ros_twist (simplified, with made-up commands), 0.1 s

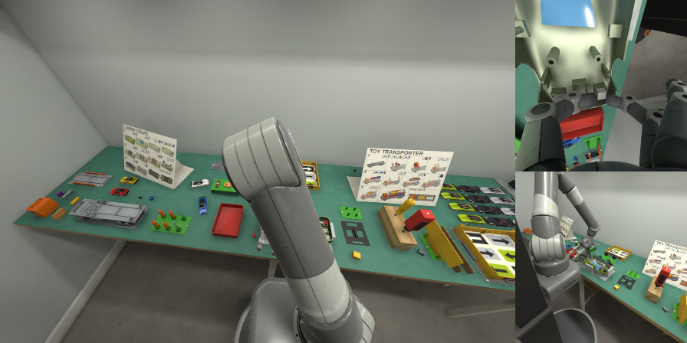R 387 142 84, -25 27 -93, -96 5 28, 14, tips 0 -20 158, 30 113 166, 0 17 160, -30 113 166. Base. Camera 21 163 810, 70 5 -71, 8 -100 0

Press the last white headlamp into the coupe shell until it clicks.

twist: {linear: {x: 0.001, y: -0.001, z: 0.020}, angular: {x: 0.00, y: 0.00, z: 0.00}}
gripper: {position: 0.014}
thumb: {thumb_x: 0.000, thumb_y: 0.000, thumb_z: 0.000}
index: {index_x: 0.000, index_y: 0.000, index_z: 0.000}
middle: {middle_x: 0.000, middle_y: 0.000, middle_z: 0.000}
ring: {ring_x: 0.000, ring_y: 0.000, ring_z: 0.000}
cmd_vel: {linear: {x: 0.000, y: 0.000}, angular: {z: 0.00}}
